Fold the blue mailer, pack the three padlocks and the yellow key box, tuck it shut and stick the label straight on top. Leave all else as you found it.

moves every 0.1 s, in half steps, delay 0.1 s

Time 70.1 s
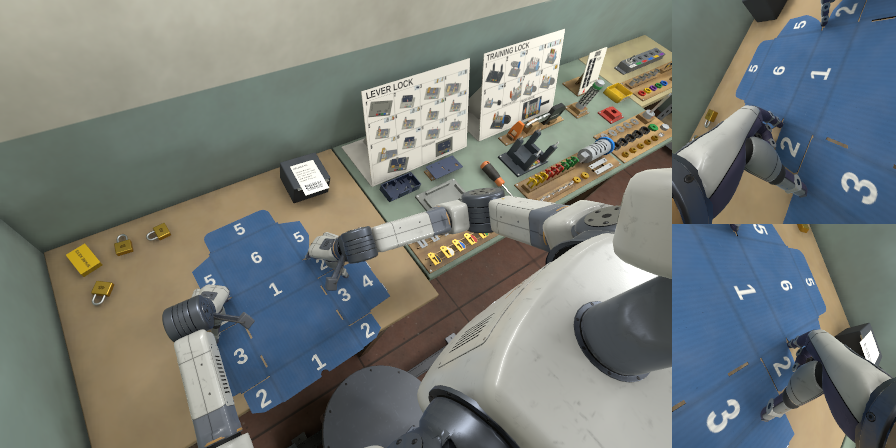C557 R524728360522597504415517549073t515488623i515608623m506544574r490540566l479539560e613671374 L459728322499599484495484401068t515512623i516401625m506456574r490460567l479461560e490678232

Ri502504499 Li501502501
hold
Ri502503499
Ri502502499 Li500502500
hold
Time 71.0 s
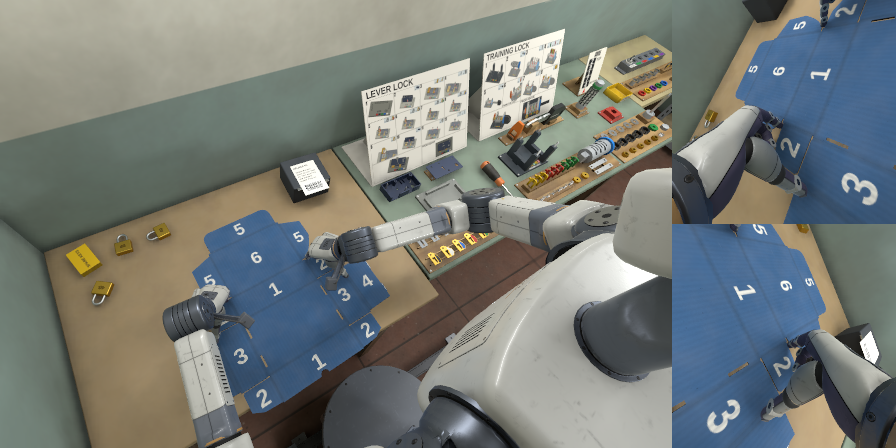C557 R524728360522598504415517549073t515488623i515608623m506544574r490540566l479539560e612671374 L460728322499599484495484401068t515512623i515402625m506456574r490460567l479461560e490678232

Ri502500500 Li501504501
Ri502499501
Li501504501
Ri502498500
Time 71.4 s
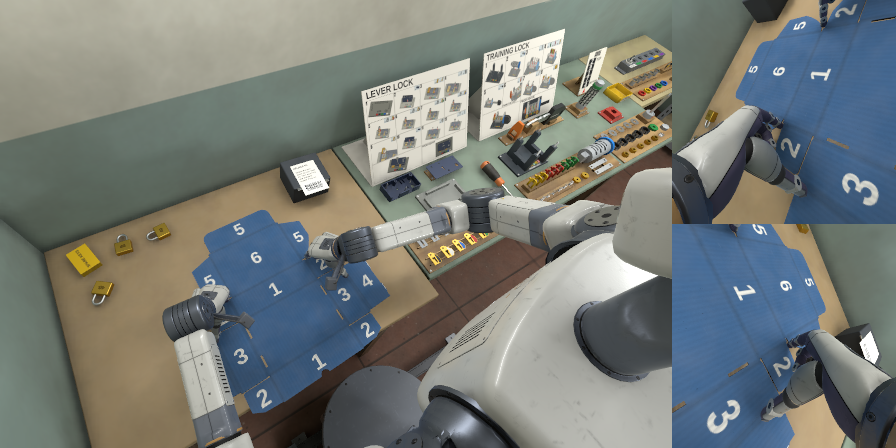C557 R523728360522598504415517549073t515488623i515608623m506544574r490540566l479539560e612671374 L460728322499599484495484401068t515512623i515403626m506456574r490460567l479461560e490678232

Li501505501
Ri501498500
Ri501496502
Ri501494503
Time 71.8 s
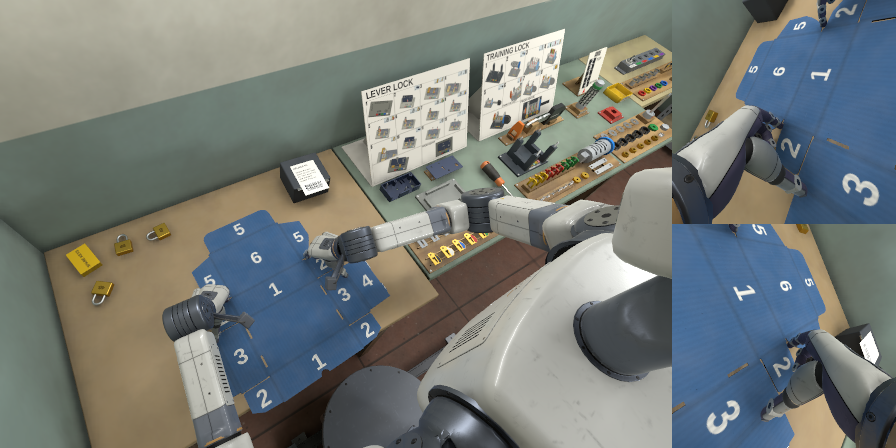C557 R523728360522598504414517549073t515488623i515607622m506544574r490540566l479539560e612671374 L460728322499599484495484401067t515512623i516403626m506456574r490460567l479461560e490678232

Ri501492503
Ri502490503
Ri502490503 Li501505501
Ri501490503
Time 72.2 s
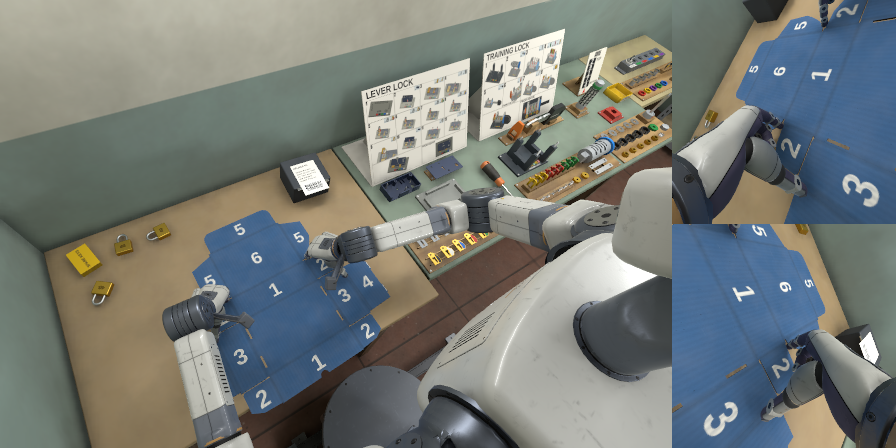C557 R523728360521598504414516549071t515488623i516603624m506544574r490540566l479539560e612671374 L460728322499599484495484401067t515512623i516404626m506456574r490460567l479461560e490678232

hold
Ri501491502
hold
hold
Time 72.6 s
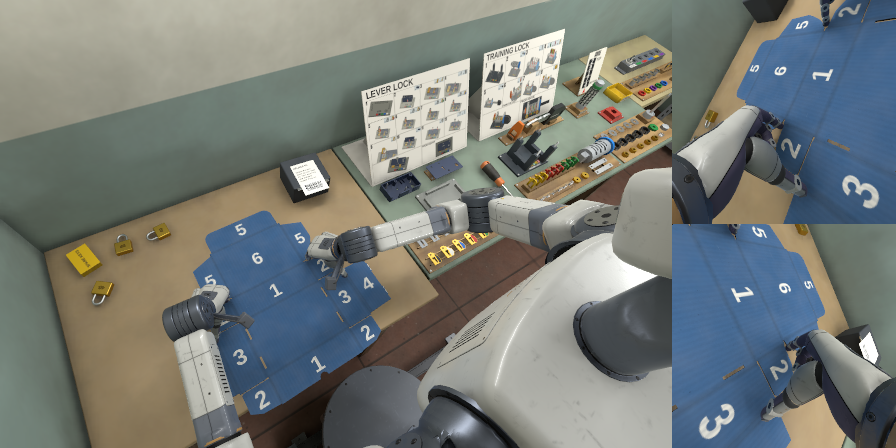C557 R523728360521598504414516549069t515488623i516599625m506544574r490540566l479539560e612671374 L460728322499599484495484401067t515512623i516404626m506456574r490460567l479461560e490678232

hold
Li500505501
R503498500t500510501i500486500 L500498497t500485501i500510499
R503478503t500512501i500486495 L497482495t500484501i499511494
R499460504497494497500t500513501i499489492 L498462493498498499500t500487499i499509490
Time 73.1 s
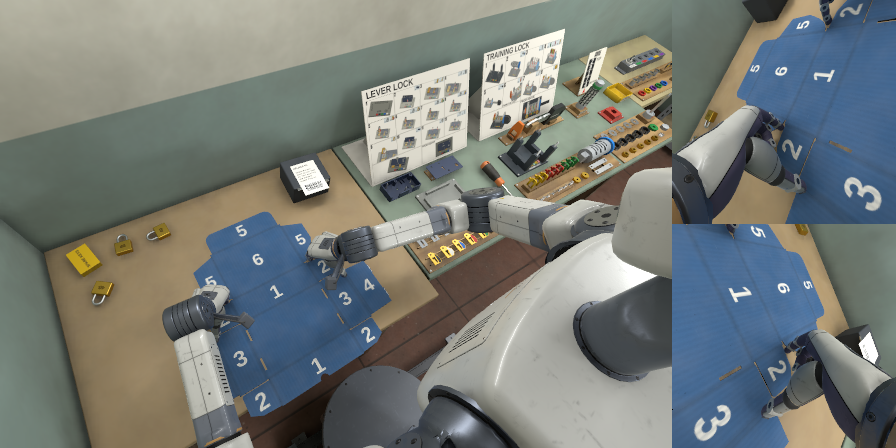C557 R523727360522597504414517549054t515496624i516587625m506544574r490540566l479539560e612671375 L460727321499599483495483402050t515500624i515414624m506456574r490460567l479461560e490678232

R492454507494484501500t500510496i500491483 L507442488503496500500t500491493i501509483
R489470501490476502500t500511490i501492487 L528444479507496501500t500489485
R486488499486470501500t500513483i500498492 L555466464513496500500t501490485i501502493
R485502496483466502500t500509488i500499498 L575490458518496499500t500495495i499500499r500500499
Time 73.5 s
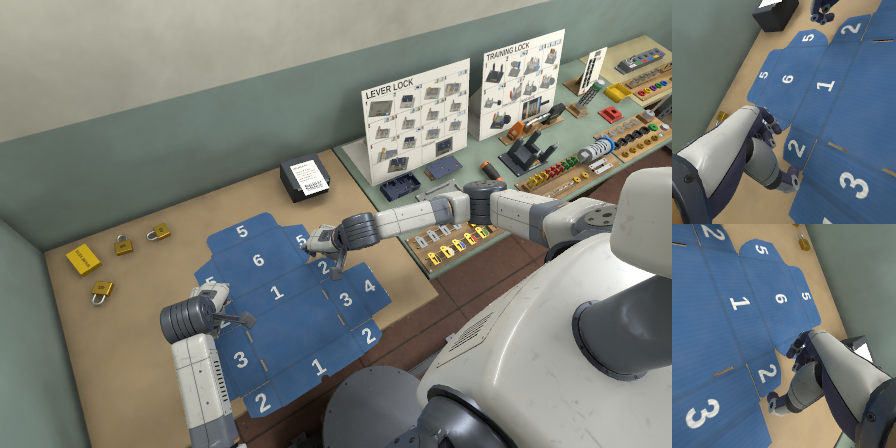C557 R521720360521598501408519535034t516512615i516577608m506544574r490540566l479539560e613667379 L464717318499599488497488401032t516486611i516423608m506456574r490460567l479461560e491677225

R484506495483464502500t499503500i500496498m500500499r500500499 L583502454520494501500t500494500i501508498m500500498r500500498l500500498
R484506495483462505500t500498501i500499499m501500500r499500500 L583504454520494501500t499500500i500501500m500500499r500500499l501500500e569508414
R482506493483462505500t500501499i500498499m501500500r500500499 L585504455518494499500t500494496i501505498m500500498r500499498l500500499e574504418
R484508495483464505500t501508496i501494499m500500498r500500498l500501498 L585504455518496499500t500500496i499496501m500500501r500500501l500500501e577498421
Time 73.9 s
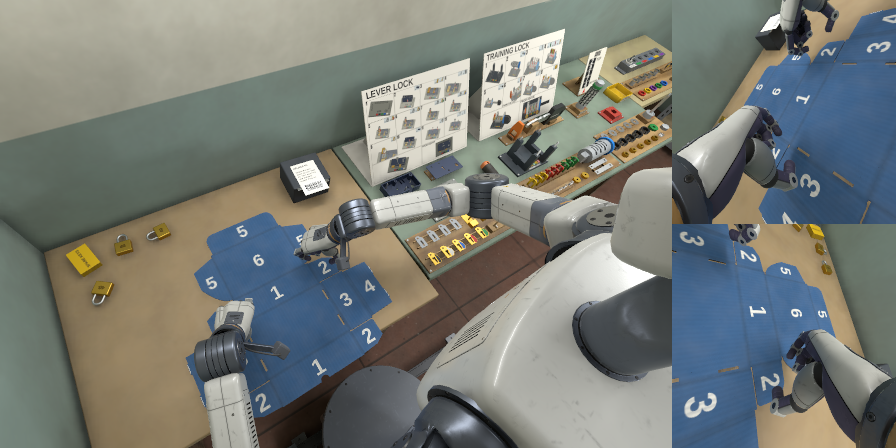C557 R518721359520598495402520508030t515515611i516576607m507544574r490540566l479539560e612664381 L481718309499600501501501400026t515482610i517426607m506456573r490460565l479461559e504678207

R482508493483464505500t500500499i500500501m499500500r501500500l500501500 L584502457518496499500
R484508495483464502500t500502499i500498500m499500499r500500499l500500499 L584502457520496501500
R482508493483464502500t500498498i499505501m500500501r500500501l500500501 L584504457520496501500i500499500
R481506495483464505500 L582504456520496501500
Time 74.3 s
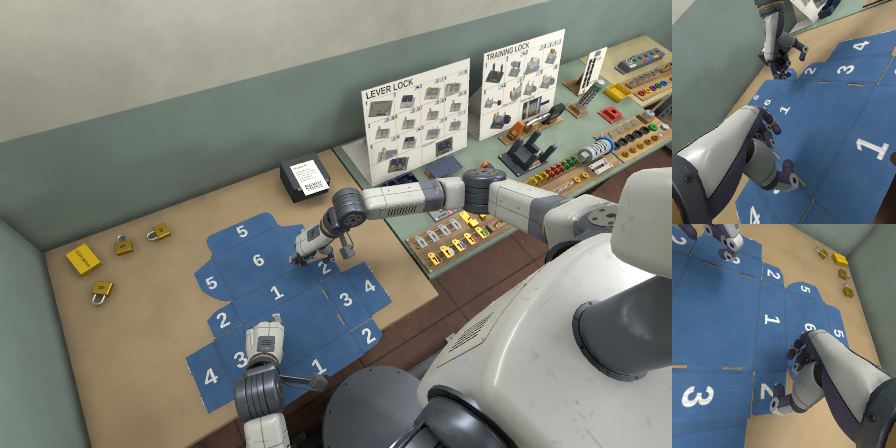C557 R514723357520597488404517479026t516518608i516575607m506544573r490540565l479539559e608662382 L499718300498599516504516401028t516482607i516423608m506456574r490460566l479461560e520675192

R482508493483464505500l500500501 L584504457518496499500
R483506496483464505500 L582506456521494499500e590454436
R482508493485464503500t500500499 L574514459521496499500e575450442
R482508493485464503500 L559528465521496499500e541452453
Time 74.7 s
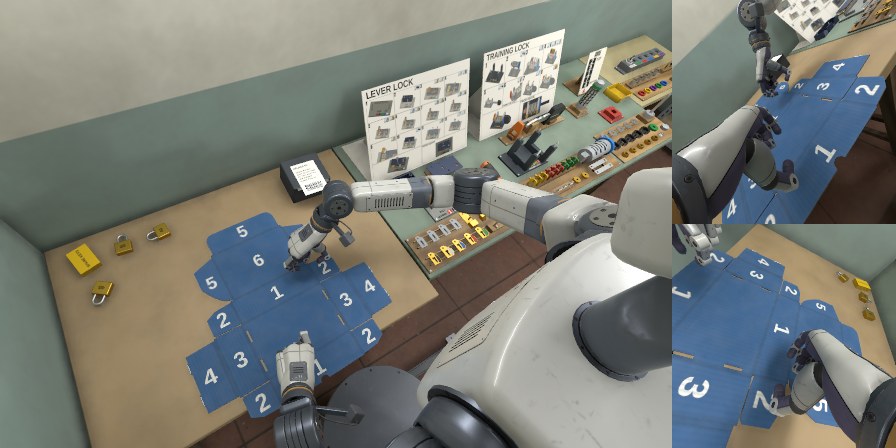C557 R511724356521596482412511454028t516517607i516577608m506544574r490540566l479539559e602662381 L515719293498595530507530405028t516483607i516423608m506456574r490460566l479461560e537667179

R482508493483462502500 L537544476520498501500
R481508495483462502500 L517550485519500502500
R478508495483462505500 L505546491514500501500
R482514493486470504500 L501532496510500500500
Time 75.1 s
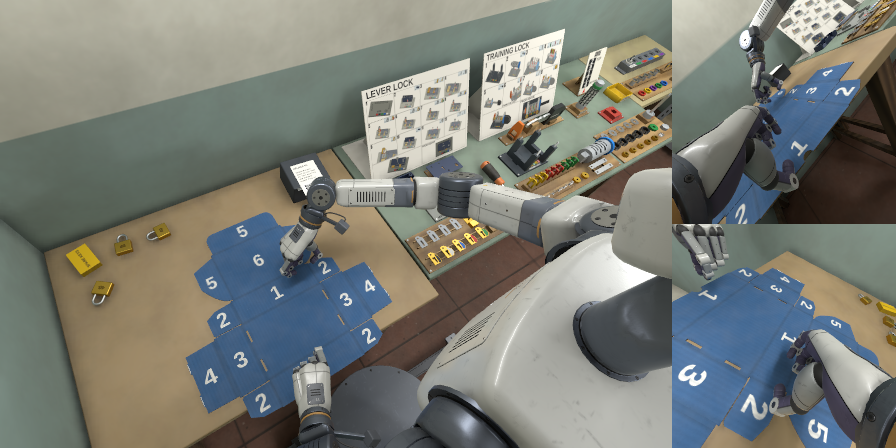C557 R507726355524594477426502433028t516517606i516577608m506544574r490540566l479539559e591662376 L518728290496591541508541409028t516483607i516423608m506456574r490460566l479461560e533661175

R491526495490480502500 L503518497
R498528499
R502518501
hold
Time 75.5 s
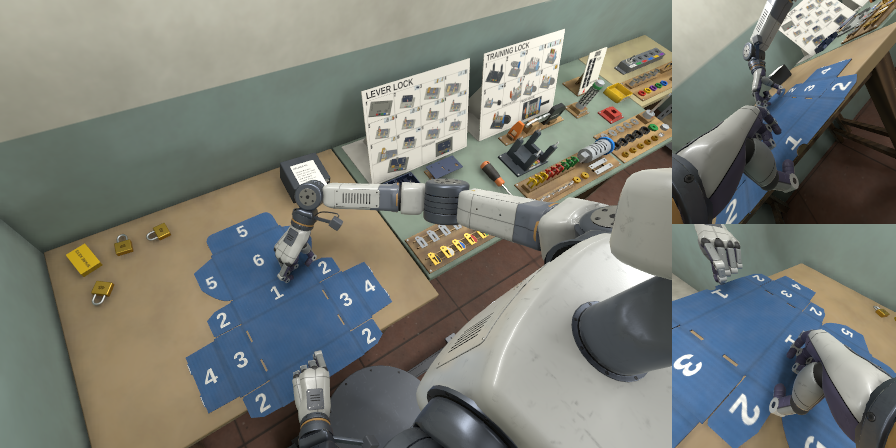C557 R506730354525594476430500429028t516517606i516577608m506544574r490540566l479539559e585662372 L519729290497591542508542410028t516483607i516423608m506456574r490460566l479461560e530661175

hold
hold
R505512494 L500516497
R507524488 L498532496500502500500
R507532488 L494534501
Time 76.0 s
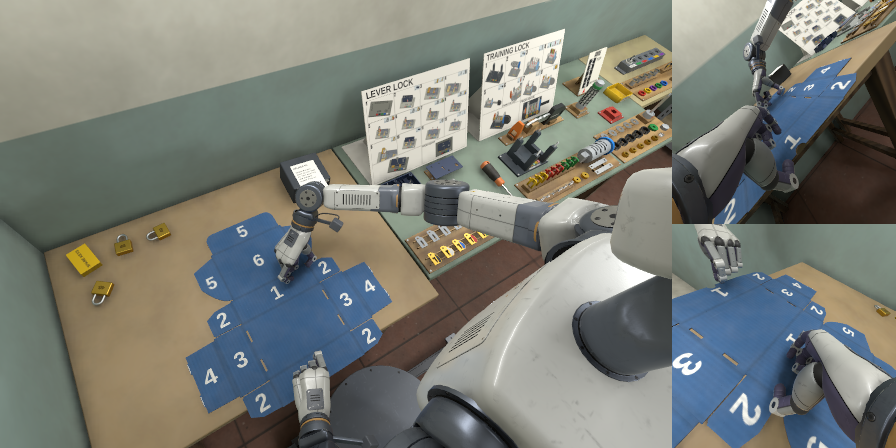C557 R507732353525594476430500429028t516517606i516577608m506544574r490540566l479539559e586663371 L519732290497591542508542409028t516483607i516423608m506456574r490460566l479461560e528661175

R503530493500502500500 L488524511
R503530497 L485510521
R503538497 L484500526500502500500
R504540495 L488478521500508500500
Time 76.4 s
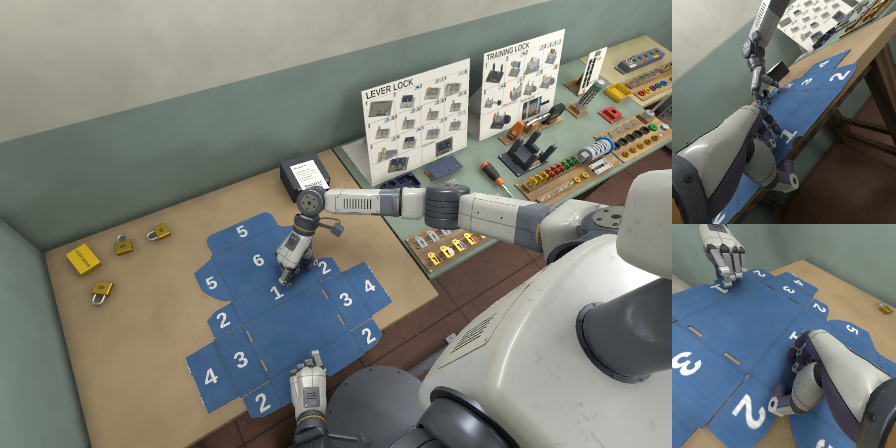C557 R507733353524594476429500429028t518518606i516576607m506544574r490540566l479539560e585664370 L517735293497591542506542409028t516483607i516423608m506456574r490460566l479461560e525664179

L493456512498512499500
Rt496499501 L494434511496520499500
Ri499501502 L494420513493524499500
Rt495499501 L488408524489528501500e428474506
